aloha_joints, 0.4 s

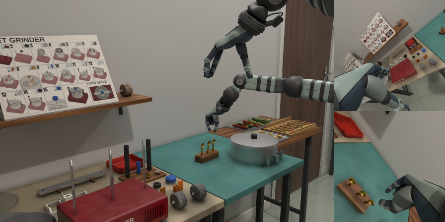R joints 88 41 98 45 58 20 -74, 675 -407 139, -1 -1 -100, 94 -33 0, 11, tips 13 23 104, 13 56 105, 5 37 63, -8 34 55. L joints 170 40 65 107 85 -31 -29, 402 210 480, 0 0 -100, -100 0 0, 81, tips 13 10 103, 18 -89 104, 3 -89 105, -11 -90 102. Torso joints 737. Base. Camera 160 973 573, 47 -85 -23, -88 -48 -2
[2.959, 0.696, 1.127, 1.868, 1.477, -0.543, -0.500, 1.00, 0.013, 0.010, 0.103, 0.018, -0.089, 0.104, 0.003, -0.089, 0.105, -0.011, -0.090, 0.102, 1.536, 0.707, 1.712, 0.792, 1.021, 0.341, -1.293, 0.14, 0.013, 0.023, 0.104, 0.013, 0.056, 0.105, 0.005, 0.037, 0.063, -0.008, 0.034, 0.055, 0.737, 0.000, 0.000, 0.000]

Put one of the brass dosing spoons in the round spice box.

[2.958, 0.699, 1.127, 1.873, 1.475, -0.541, -0.497, 1.00, 0.013, 0.010, 0.103, 0.018, -0.089, 0.104, 0.003, -0.089, 0.105, -0.011, -0.090, 0.102, 1.420, 0.729, 1.761, 0.848, 0.941, 0.386, -1.301, 0.13, 0.013, 0.023, 0.104, 0.013, 0.056, 0.105, 0.005, 0.037, 0.062, -0.008, 0.034, 0.055, 0.738, 0.000, 0.000, 0.000]
